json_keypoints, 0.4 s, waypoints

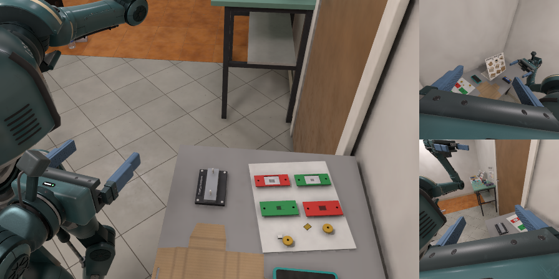R 303 -177 437, 35 92 -18, 94 -34 10, 110. L 307 176 597, 57 -78 -23, -81 -58 -5, 110. Base. Camera 475 -577 864, 0 71 -70, 100 0 0
{"right": {"points": [260.9, -287.5, 458.5, 242.3, -155.2, 430.3, 363.9, -199.2, 443.7]}, "left": {"points": [237.7, 270.0, 624.6, 253.7, 138.2, 593.2, 359.4, 213.5, 599.8]}, "base": [0.0, 0.0, 0.000]}

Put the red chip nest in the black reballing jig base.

{"right": {"points": [261.0, -287.4, 458.5, 242.6, -155.1, 430.4, 364.1, -199.1, 443.8]}, "left": {"points": [238.2, 270.0, 624.7, 254.1, 138.2, 593.3, 359.9, 213.4, 599.9]}, "base": [22.0, -46.0, 0.240]}
